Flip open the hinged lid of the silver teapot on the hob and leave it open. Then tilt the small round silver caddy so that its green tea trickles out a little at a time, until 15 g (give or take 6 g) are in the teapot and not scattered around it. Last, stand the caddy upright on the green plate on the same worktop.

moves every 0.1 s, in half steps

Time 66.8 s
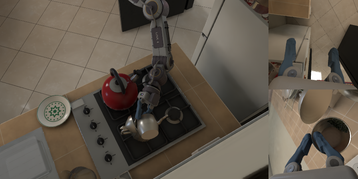C565 R500690308459511409569569477002e517655410 L558644459489599493466503594072e558595521

hold
hold
hold
R499498499
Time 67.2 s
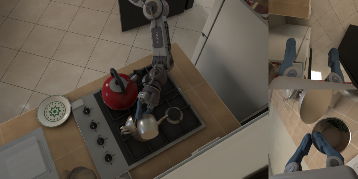C565 R500690308459511409569569477002e517655410 L558644459489599493466503594072e558595521

hold
hold
R499500507486500497500
R496502516469500494500
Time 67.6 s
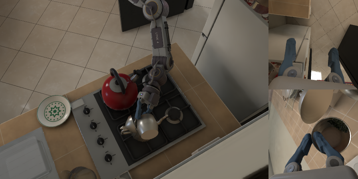C565 R499689308459508409570567475002e517655410 L558644459489599493466503594072e558595521

R496504524458500491500
R496504521456500490500
R498502510479500496500
R500498494508500503500
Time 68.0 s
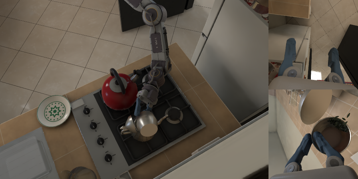C565 R499690311459493409572559463002e517664411 L558644459489599493466503594072e558595521

R503496483531500509500
R506494480540500509500
R503498486531500506500
R501498493
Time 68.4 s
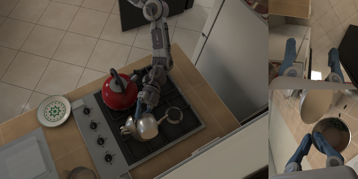C565 R499689308459508409569568475002e517656410 L558644459489599493466503594072e558595521

hold
hold
hold
hold
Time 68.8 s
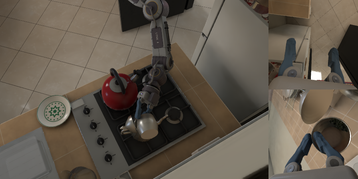C565 R499690308459509409569568476002e517655410 L558644459489599493466503594072e558595521

hold
hold
hold
hold
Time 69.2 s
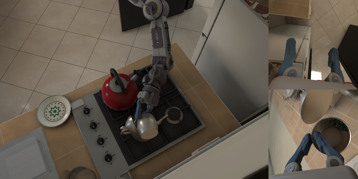C565 R499690308459509409569568476002e517655410 L558644459489599493466503594072e558595521

hold
R501498496507500501500
R502498490517500503500
R503496483531500506500
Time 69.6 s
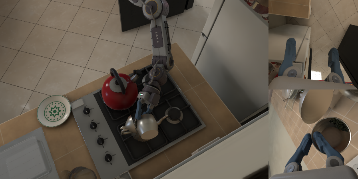C565 R499689307459514410568570479002e517654410 L558644459489599493466503594072e558595521

R504494479541500507500
R507494476545500509500
R507492476548500509500
R504492476548500509500
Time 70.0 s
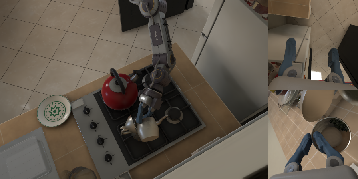C565 R500689304457533416564577498002e514649407 L558644459489599492466503594072e558595521

R504490476548498509500
R504490476548498509500
R503482480547496510500
R487460490542492517500
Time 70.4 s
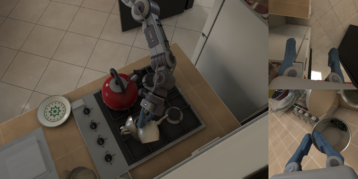C565 R501687300456552427560578519002e507648401 L558644459489599492466503594072e558595521

R469436503537486523500
R445420515532478527500
R426418522529476527500
R408428529528474529500
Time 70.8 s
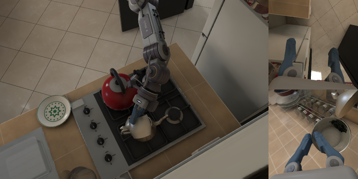C565 R492675302456559432544580540002e505637401 L558644459489599493466503594072e558595521

R396440534528474529500
R384458539528472529500
R375472541528472529500
R367488541527470530500
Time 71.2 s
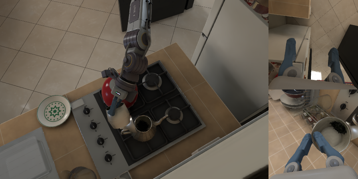C565 R474668308457562435524578558002e503625405 L558644459489599493466503594072e558595521

R365500543527470530500
R362514543525470529500e476486493
R364526544527472527500
R365538543525472526500
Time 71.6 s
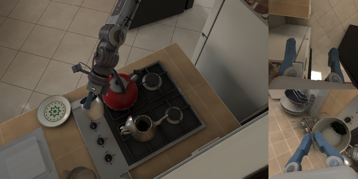C565 R452671315457564436501570571002e500621405 L558644459489599493466503594072e558595521

R370546541525472526500
R372556538525472526500
R377566537525472526500
R381574536525470526500
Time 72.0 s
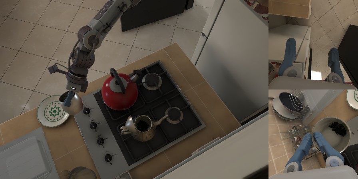C565 R431680321458567439479558578002e492624400 L558644459489599492466503594072e558595521

R385582534525470526500
R392590533525468526500
R399598532525468526500
R408606529525466526500
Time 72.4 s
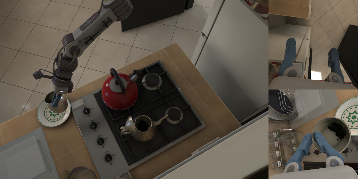C565 R414695326459570441458543580002e482633393 L558644459489599492466503594072e558595521

R416610526525466526500
R429614522525466523500
R440612519525466523500
R456598515522470520500
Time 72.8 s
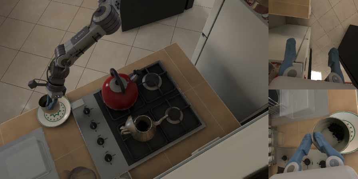C565 R402713329460572443438525575002e471646389 L558644459489599493466503594072e558595521

R469578511517476517500
R483550506511484511500
hold
hold
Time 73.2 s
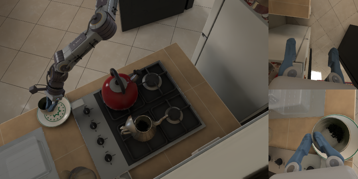C565 R399721330461573444430516570002e466653389 L558644459489599493466503594072e558595521

hold
hold
hold
hold
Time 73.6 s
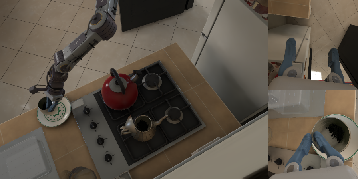C565 R399721330461573444430516570002e466654389 L558644459489599493466503594072e558595521

hold
R503500500
hold
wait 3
R500514500
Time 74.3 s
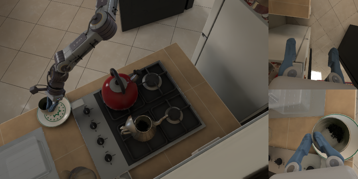C565 R400721330461573444430516570002e467654389 L558644459489599493466503594072e558595521

R499530501
R497550503
R496562504
R497560503
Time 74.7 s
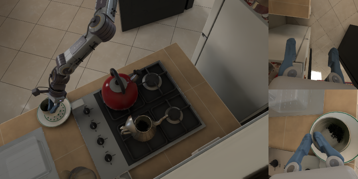C565 R399728330461573444430516570002e465657389 L558644459489599493466503594072e558595521

R499548501
R499532501
R501520501
hold
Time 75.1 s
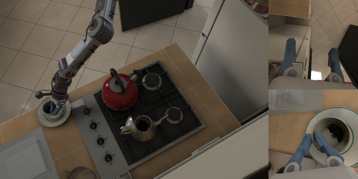C565 R399735330461573444430516570002e463661390 L558644459489599493466503594072e558595521

R501506501
hold
R500502500
hold
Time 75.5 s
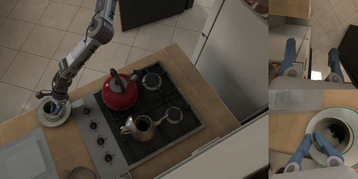C565 R399735330460573444430516570002e463662390 L558644459489599493466503594072e558595521

hold
hold
R500502500501500499524
hold
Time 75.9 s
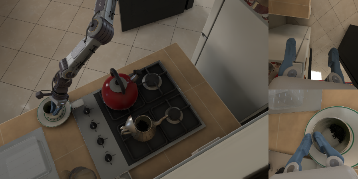C565 R399735330460573444430516570002e463662390 L558644459489599493466503594072e558595521

hold
hold
hold
hold
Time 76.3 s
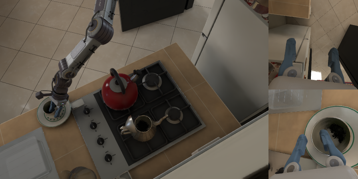C565 R399735330461574445430516570030e462662390 L558644459489599493466503594072e558595521

hold
hold
R501494501
R504484504
R506468509
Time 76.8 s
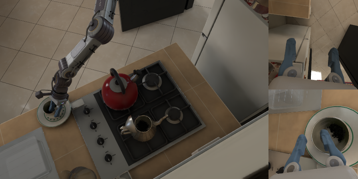C565 R399734331461574445430516570030e463661390 L558644459489599493466503594072e558595521

R508450511
R513432516500500500514e535450493
R515412521
R518396524500500500527
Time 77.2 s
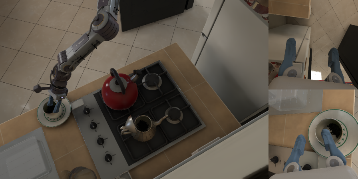C565 R402723334461574445430516570040e468654389 L558644459489599493466503594072e558595521

R520386528
R518390527500500500521
R517406523
R511432517
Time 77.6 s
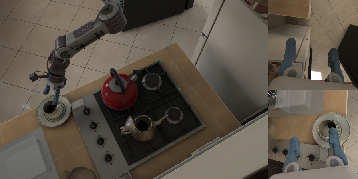C565 R405706338461574445430516570065e477645390 L558644459489599493466503594072e558595521

R507462510500500500500
hold
hold
hold
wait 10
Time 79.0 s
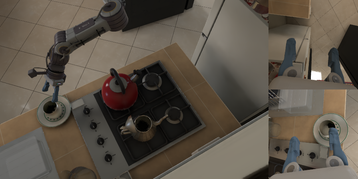C565 R405703339461574445430516570065e478643390 L558644459489599493466503594072e558595521

hold
hold
hold
hold
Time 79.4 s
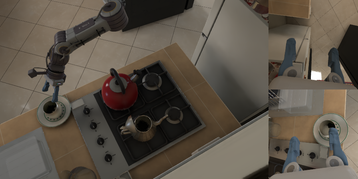C565 R405703339461574445430516570065e478643390 L558644459489599493466503594072e558595521

done
